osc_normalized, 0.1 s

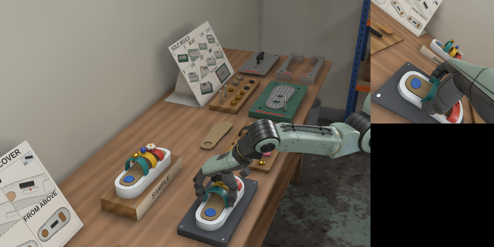R 461 498 67, 0 1 -100, 98 21 0, 68, tips 19 13 149, 31 100 150, 8 100 149, -14 51 68. Base. Camera -124 1301 879, 57 -66 -49, -77 -64 -4

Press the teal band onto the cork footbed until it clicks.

[-0.005, -0.002, -0.019, 0.000, 0.000, 0.000, 0.07, 0.000, 0.000, 0.000, 0.000, 0.000, 0.000, 0.000, 0.000, 0.000, 0.000, 0.000, 0.000, 0.000, 0.000, 0.000]
